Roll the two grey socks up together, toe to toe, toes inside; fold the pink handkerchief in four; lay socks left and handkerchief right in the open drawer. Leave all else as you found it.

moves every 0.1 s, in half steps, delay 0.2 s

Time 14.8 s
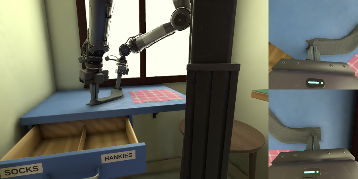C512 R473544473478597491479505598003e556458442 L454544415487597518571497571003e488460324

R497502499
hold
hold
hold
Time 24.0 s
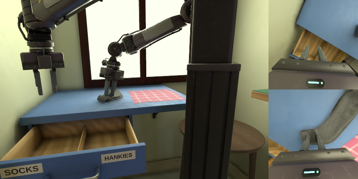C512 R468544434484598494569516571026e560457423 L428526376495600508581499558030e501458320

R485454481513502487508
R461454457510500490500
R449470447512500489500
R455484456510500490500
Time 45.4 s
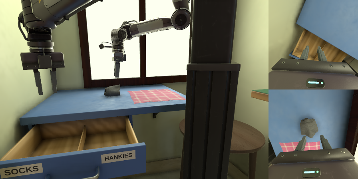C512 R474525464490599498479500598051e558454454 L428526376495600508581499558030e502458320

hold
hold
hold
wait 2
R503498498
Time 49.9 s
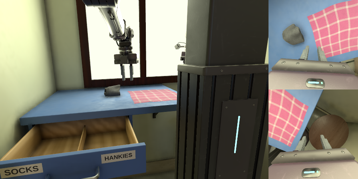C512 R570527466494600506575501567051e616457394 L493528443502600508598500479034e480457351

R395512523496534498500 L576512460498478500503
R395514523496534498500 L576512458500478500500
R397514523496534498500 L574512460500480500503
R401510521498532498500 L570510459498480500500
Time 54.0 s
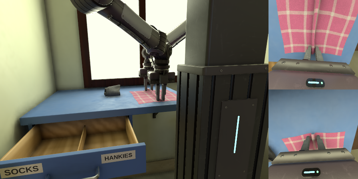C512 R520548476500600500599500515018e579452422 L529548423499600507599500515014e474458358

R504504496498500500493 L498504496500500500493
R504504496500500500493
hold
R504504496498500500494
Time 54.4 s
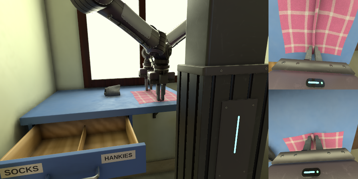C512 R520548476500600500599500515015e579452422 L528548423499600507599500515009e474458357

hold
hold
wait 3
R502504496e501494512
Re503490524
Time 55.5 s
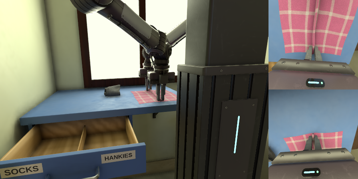C512 R520548476500600500599500515009e580451426 L528548423499600507599500515009e474458357

R502484496e505494510 L496484496
R494460496e510498504 L492460496500498500500
R486434495500498500500e510504496 L488436493
R480420491500496500500 L482422493500498500500
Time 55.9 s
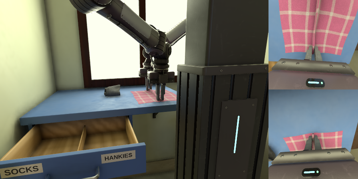C512 R520547476500600500599500515008e581449430 L528547423499600507599500515009e474458357

R472414493 L474418495
R468416492 L470418495500498502500
R468420494 L472418493
R492448498498500502500 L496448498498500504500
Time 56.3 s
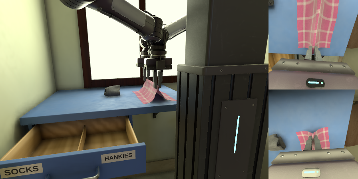C512 R516531475499600501599500516008e582450428 L524531422499600507599499516009e466455353

R534498504498500508500 L534498504498500508500
R564534509498500510500 L560532511499500512500
R570546509497500512500 L568542511499500512500
R562546509499500512500 L564544509498500510500
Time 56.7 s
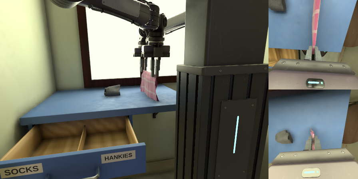C512 R514521474497600500599503517008e581452424 L523521421497600506599502517009e460455359

R554546505500500510500 L554546507498500510500
R550544506499500512500 L550546506497500512500
R550546506497500512500 L550546506497500512500
R550548506497500512500 L550544506500500510500
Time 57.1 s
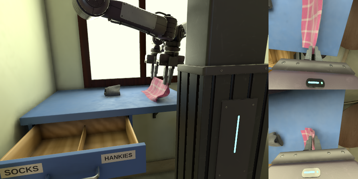C512 R528531477489599498598511516008e593454423 L537532424487599505598512516009e471459373

R550546506497500512500 L550544506500500510500
R544538506500500510500 L544540506498500508500
R532528504500500508500 L532528504498500506500
R516516501500500504514 L516516501500500504513
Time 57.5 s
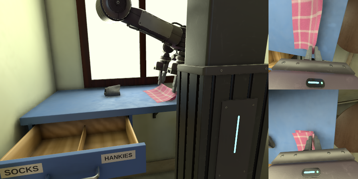C512 R539542479480598496596521516008e601454422 L548542426478598504596521516009e487460381

R506506500 L506506498
hold
hold
hold
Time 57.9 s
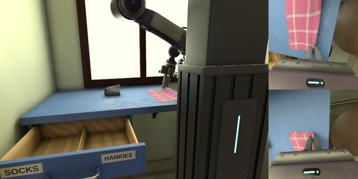C512 R544546480476597496596524516008e604454423 L553546427475597503596525516010e495459384

hold
R502492498 L500494498500500498500
R504482498500500498500 L502482500502500494500
R508468498502492494500 L496470506503508488500
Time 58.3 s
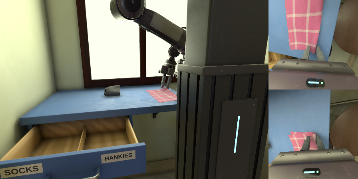C512 R544546480476597496596524516022e604454423 L553546427475597503596524516022e495459384

R512458499506480492500 L481460515501522482500
R510460498510462493500 L457460528501538480500
R508474498512446497500 L434470539503554482500
R504482500512438499500 L420480546503564484500
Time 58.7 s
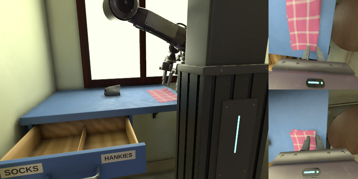C512 R546540480480598497595521523022e606454422 L552540429484599505598516509022e487460381

R506484500512434499500 L418482548501568484500
R504484500514434499500 L420482548501568484500
R504484500514436499500 L420484548503566486500
R502488498512436501503 L431488555503566488503e526504497
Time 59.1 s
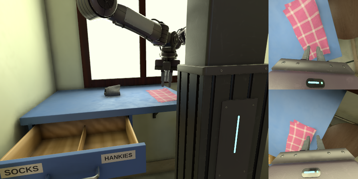C512 R547536480483599498575515564022e610451426 L536535438501600510593503464022e474459370

R498490500510434502500 L451492570502566490500
R494496504508438504507 L474496585502564490507
R488500503506444506500 L499502594504558492500
R488502503504450508506 L513504593504552496505
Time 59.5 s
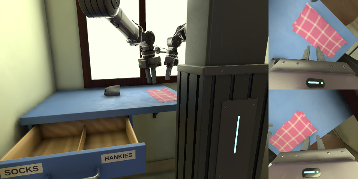C512 R548533480483599499535507594022e614447431 L521532451515599507564496423022e479460368

R488502501504454508500 L514504585504546498500
R490502500504462506500 L513502567504536496500
R492500498502476502500 L508500542502524498500
R494496498502488502500 L503498520502512500500
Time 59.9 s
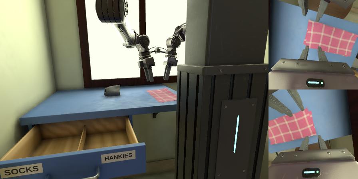C512 R545534482479598495495504600032e613445436 L522533472521598502528496404032e483458392

L500498506
R500500496500500500500 L498500498500500500500
hold
R500498498
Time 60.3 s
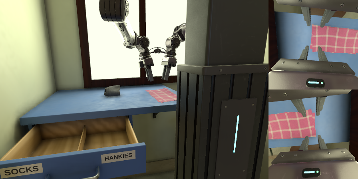C512 R544534482478597494483503599032e612444437 L524534478522597501517497401032e483455401

R498502498500500500503 L498504500500500500504
R494512498 L498512498
R488526495 L496524496
R484538493 L496538496
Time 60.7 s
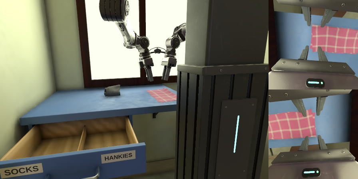C512 R544534482478597493483503599032e612444437 L524534478522597500516497401032e483455401

R486544493 L496544498
R492542498 L496542498502502500500
R498534498500502500500 L498534498
R500526498 L500526498
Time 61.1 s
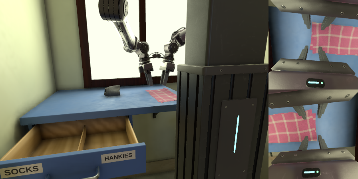C512 R541542481478597493483503599035e607445437 L523542478522597500516496401036e482454404

R500516498 L502514498
R500506498502500500500 L500506496
hold
hold
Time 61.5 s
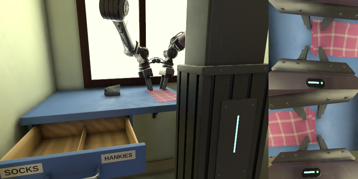C512 R541548481478597493484504599035e603445437 L523548478522597501515497401036e483453406

R502502498500500498491 L498502498500500500491
hold
R500502498500500500500
hold
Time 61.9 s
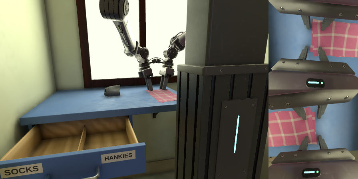C512 R541548481478597494484503599035e603445437 L523548478522597501515497401036e483453406

R500502498500500500497
hold
R500504496502500500492 L500502494500498500490
R502504492 L500502490
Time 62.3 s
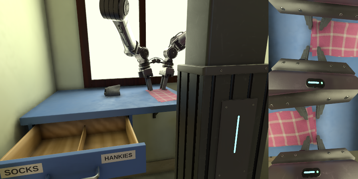C512 R541548481478597493484504599024e603445437 L523548478522597501515497401027e483453406

R503504488500500500492 L501502488500500500491
R503504486 L501502484
R505504486 L501504486500500500495
R505504484 L501504484
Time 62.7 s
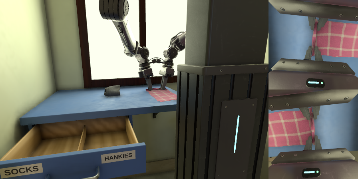C512 R541548480478597493484503599008e604446437 L523548477523597501516497401007e482454405

R505504486 L501504484
hold
hold
hold
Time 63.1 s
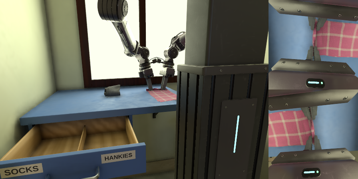C512 R541548478478597494484503599008e605446436 L523548475523597501516498401002e482455403

hold
R502496490 L498496490
R503488486 L499488486
R503474484500500500495 L501474484
R505464482 L503464480
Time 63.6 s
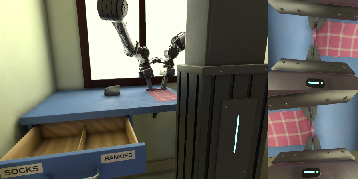C512 R541548478478597493484503599007e606447435 L523548474523597501516497401002e482455402

R505468484 L501468484
R503478488 L501478488
hold
hold
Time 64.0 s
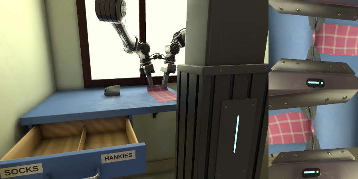C512 R542542474478597493484503599003e611447433 L524542471523597501516497401002e481457397

hold
hold
R502498498 L498498498
hold
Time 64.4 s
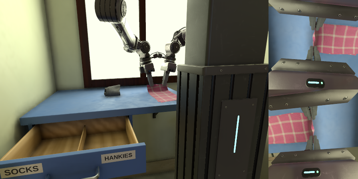C512 R542541474478597493484503599003e612447433 L524541471523597501516497401002e481457396

hold
hold
R502490494506500500500 L498490494504500500500
R505478486510500500500 L501478486510500502500
R507462470516502501500 L501462470516500503500
